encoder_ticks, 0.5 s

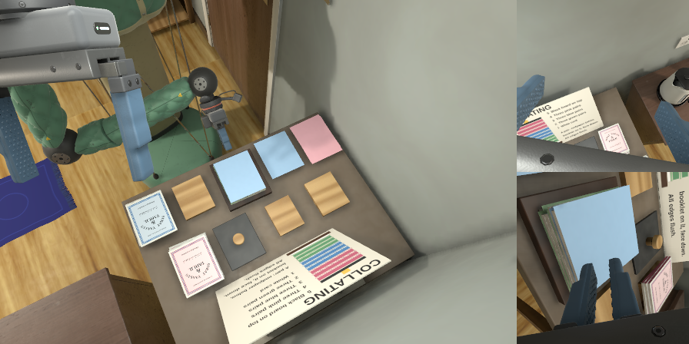R joints 11 16 -63 121 -31 -99 -20, 527 44 914, 73 -19 -66, 64 -16 75, 14. L joints 120 13 -90 96 80 -67 43, 760 -241 1591, 62 -38 -69, -67 -71 -21, 110. Torso joints 874. Base. Camera 946 -195 1859, -28 25 -93, 64 77 2
2174,2233,1333,3428,1692,924,1820,14,3410,2198,1027,3143,2959,1289,2534,110,874,0,0,2048

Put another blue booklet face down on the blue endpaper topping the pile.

2148,2241,1358,3448,1671,943,1901,24,3410,2197,1027,3143,2959,1289,2535,110,874,0,0,2048
